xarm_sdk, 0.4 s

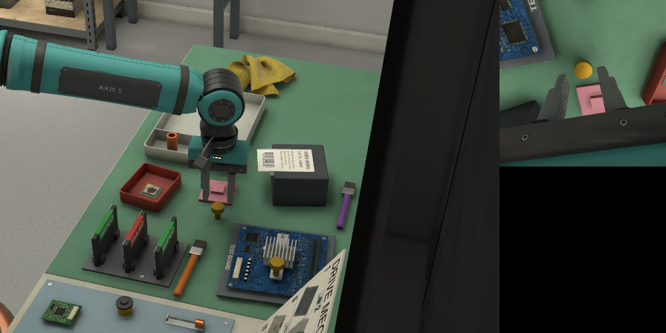R 694 268 60, 0 0 -100, -98 -18 0, 37. Camera 1079 -896 1056, -21 77 -60, 96 29 3
arm.set_servo_cartesian([694.4, 267.5, 60.3, 179.8, -0.2, -79.6])
arm.set_gripper_position(288)

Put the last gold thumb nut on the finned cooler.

arm.set_servo_cartesian([693.5, 268.5, 48.7, 179.7, -0.1, -79.6])
